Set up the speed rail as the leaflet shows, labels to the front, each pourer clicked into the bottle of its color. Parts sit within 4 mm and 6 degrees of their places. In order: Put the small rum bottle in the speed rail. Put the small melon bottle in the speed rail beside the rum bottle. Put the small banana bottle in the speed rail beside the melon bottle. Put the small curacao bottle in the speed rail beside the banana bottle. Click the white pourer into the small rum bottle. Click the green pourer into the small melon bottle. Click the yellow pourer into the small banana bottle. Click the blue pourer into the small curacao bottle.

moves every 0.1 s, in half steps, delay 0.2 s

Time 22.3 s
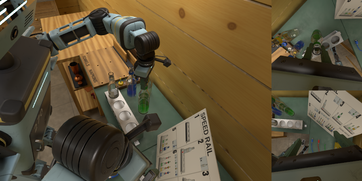C547 R500599289531591529569500428110e449584212 L508624376500600500470500405027e459576434

L438480510498402499500e471470536
L435492512500402500500e470476538
Re502502501 L432496512500402500500e467474536
L432498512499402502500e467474531
L435500512499408502500e467478531
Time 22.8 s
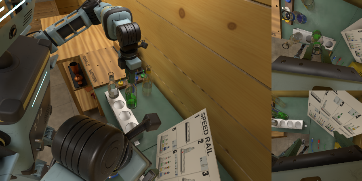C547 R500599289531590529569500428110e449583212 L491619379500600500558500419027e452568444

L444492509498418499500e467472524
L460498507500440500500
L473500504500462500500
L489496502500482500500
hold
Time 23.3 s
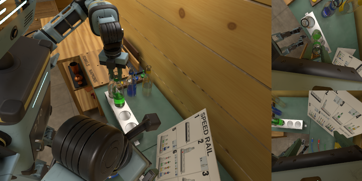C547 R500599289531591529569500428110e449584212 L476619381500600500597500477027e443562451

hold
hold
L502506497
L503516495
L504526498500498500500
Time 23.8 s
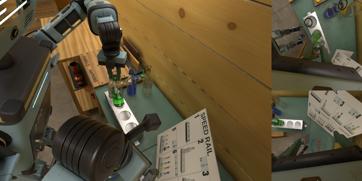C547 R500599289531591529569500428110e449584212 L475619382500600500598500482027e443561451

L503534499
L500546500
L500552500
L500546500
L500532500e506510499
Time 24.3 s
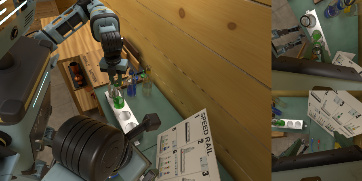C547 R500599289531591529569500428110e449584212 L476629381500600500599500483027e445565451

L498518499e503500495
L498504499
hold
hold
L499504502500500500534
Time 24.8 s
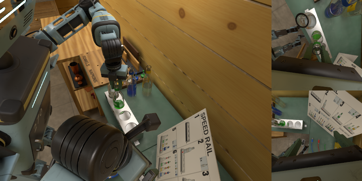C547 R500599289531591529569500428110e449584212 L476635381500600500599500483027e446567451

L499502502
L499492502
L502476501500502500500
L511458509500518500500
L523448520500538500500
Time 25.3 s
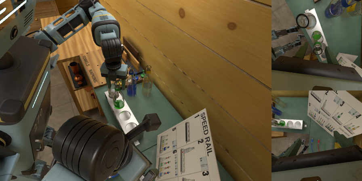C547 R500599289531591529569500428110e449584212 L476634381500600500599500483061e446567451

L545460537500558500500
L564482552502574501500
L575496561502580501500
L578498563500580500500
L577500565501580498500
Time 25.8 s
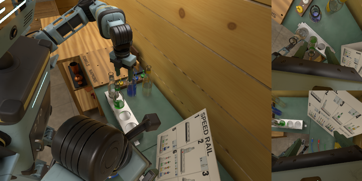C547 R500599289531591529569500428110e449584212 L487625390500600500579500438061e444568454

L575500564501580498500
L573500563503580499500
L573500560503578499500
L562502551501564498500e514508486
L545500534501544498500
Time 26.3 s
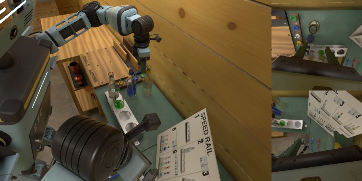C547 R500599289531591529569500428110e449584212 L508624408500600500515500401061e447576455

L526498519501526498500
L510500507501512498500
hold
hold
hold
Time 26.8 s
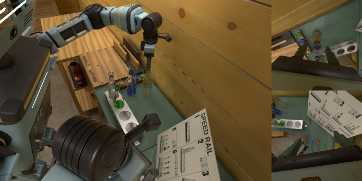C547 R500599289531591529569500428110e449584212 L517625415500600500485500401061e449578452

L500516500
L500534500
L500548500
L500548500
L499540502
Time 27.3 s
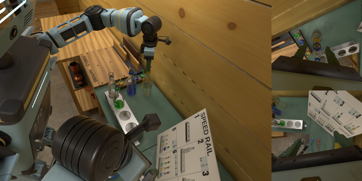C547 R500599289531591529569500428110e449584212 L517629415501600500485500401061e449579453

L500526500
L500514500
hold
hold
L500500500501500503460
